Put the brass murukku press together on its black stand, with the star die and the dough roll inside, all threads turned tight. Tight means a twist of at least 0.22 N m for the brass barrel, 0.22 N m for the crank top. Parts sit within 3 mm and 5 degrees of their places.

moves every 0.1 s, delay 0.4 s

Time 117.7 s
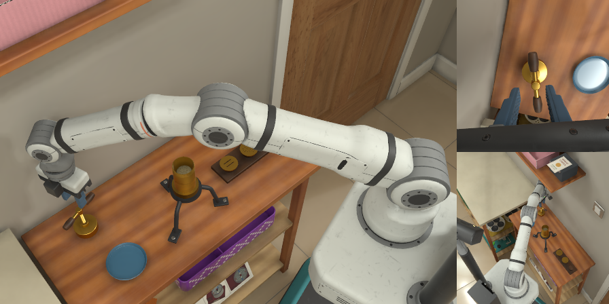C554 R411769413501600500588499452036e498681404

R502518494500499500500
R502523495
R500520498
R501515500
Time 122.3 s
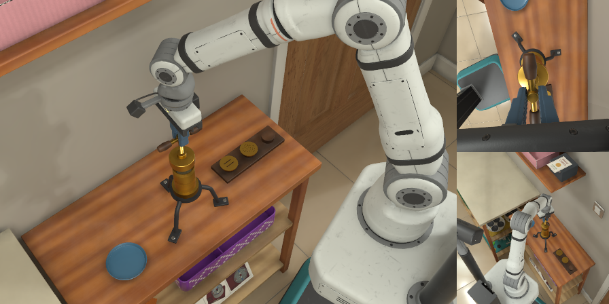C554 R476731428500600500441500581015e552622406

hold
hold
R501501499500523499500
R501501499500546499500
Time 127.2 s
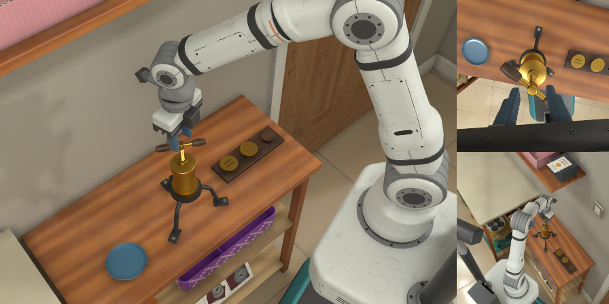C554 R476729428500600500536500593036e552622406

R500500500500444500500
R501500500500445500500
R500500500500445500500
R500500500500445500500
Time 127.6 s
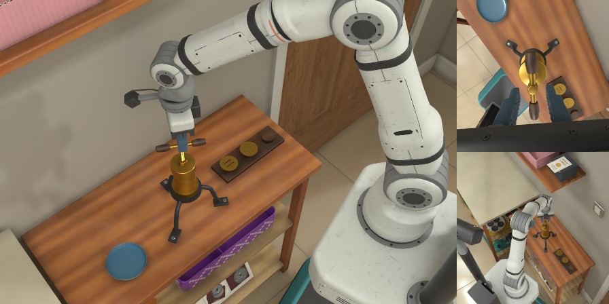C554 R476729428500600500448500585036e552622406

R500500500500444500500
R500500500500444500500
R500499500500445500500
R500500500500445500500
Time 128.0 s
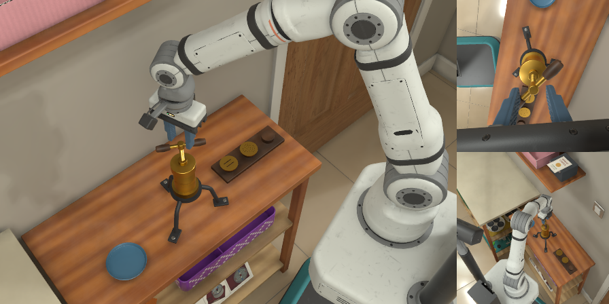C554 R476729428500600500405500531036e552622406

R500501500500447500500
R501506500500459500500
R501512500500472501500
R500514500500479500500
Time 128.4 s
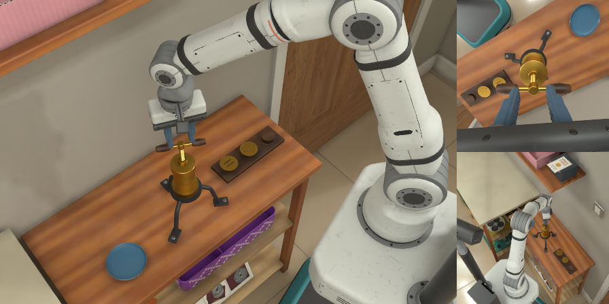C554 R476730428500600500417500444036e551622406

R500513500500482500500
R499508500500488500500
R500502500
hold
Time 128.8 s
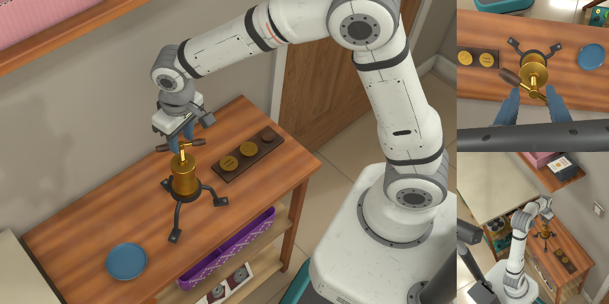C554 R476734428501600500447500415036e550623407

R500500500500501500471
hold
hold
hold
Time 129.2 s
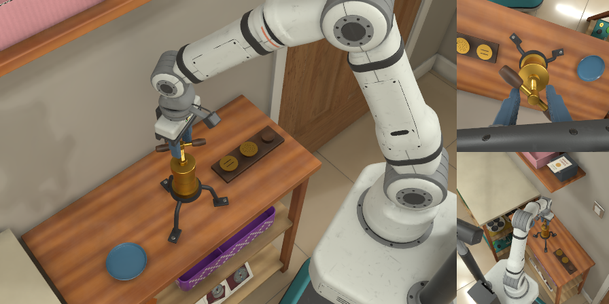C554 R476735428500600500454500411036e549623407

hold
hold
hold
hold
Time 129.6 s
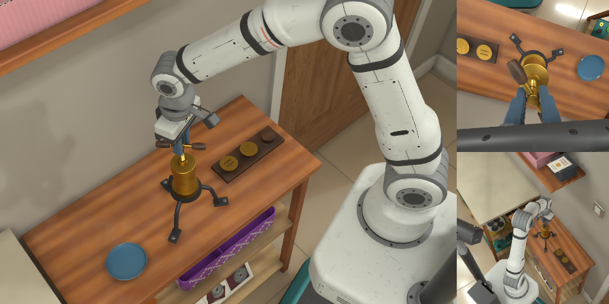C554 R476736428500600500453500412016e549624407

R501499500500522500500
R501499500500545500500
R501500500500556500500
R501500500500556500500
R501500501500556500500
R501500501500556500500
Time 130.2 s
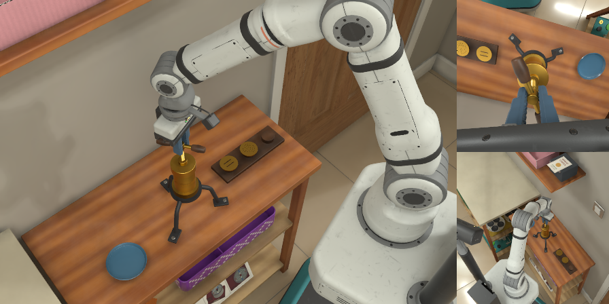C554 R476736428500600500428500430015e549623407

R501500501500557500500
R501500501500557500500
R502500501500556500500
R502500501500556500500
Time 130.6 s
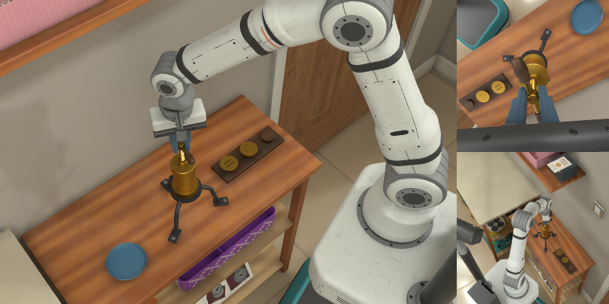C554 R476736428500600500400500495015e549623407

R502500501500556499500
R502500500500556499500
R502500500500556499500
R502500500500557500500
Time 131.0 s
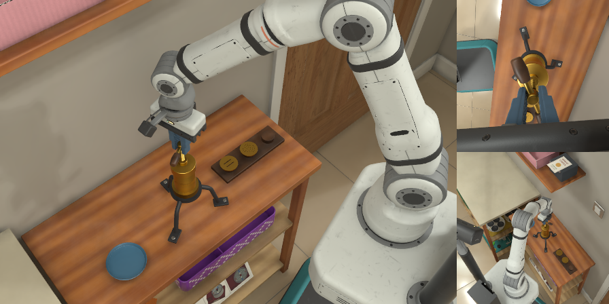C554 R475736428499600500428500570015e549623407

R502500500500557500500
R502500500500556499500
R502500500499556499500
R502500500500556500500
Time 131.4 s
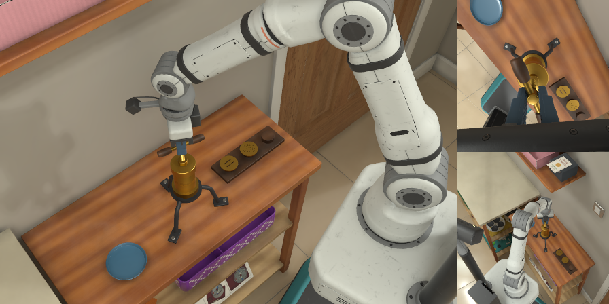C554 R475736428500600500503500600015e549623407

R502500500500556500500
R502500500500556500500
R502500500499557500500
R502500500500556500500
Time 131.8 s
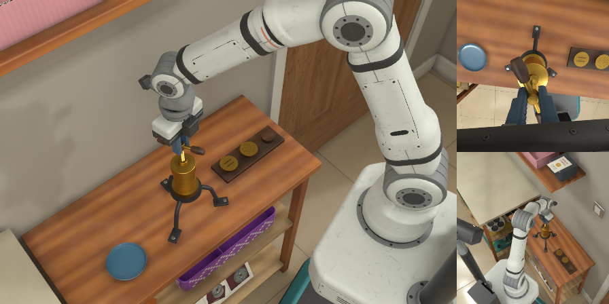C554 R475736428500600500582500558015e549623407

R502500500500556500500
R502500500500556500500
R501500500500557500500
R501500500500557500500
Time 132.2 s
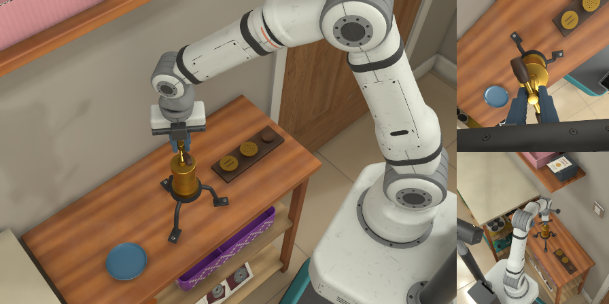C554 R475736428500600500599500490015e549623407

R501500500500556500500
R501500500500553500500
R501500500500539500500
R501500500500522500521
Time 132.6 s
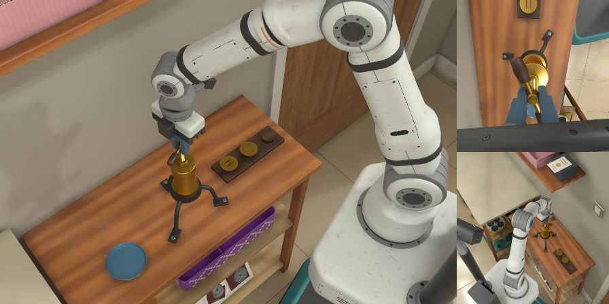C554 R476736428500600500560500420015e548624407

R501500500500509500500
R501499500500503500500
hold
hold
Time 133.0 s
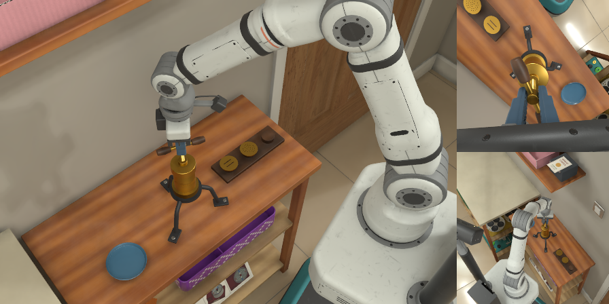C554 R476736428500600500496500400017e548624407

R500500500
R500499500500498500500
R500494500500492500500
R500488500500484500500
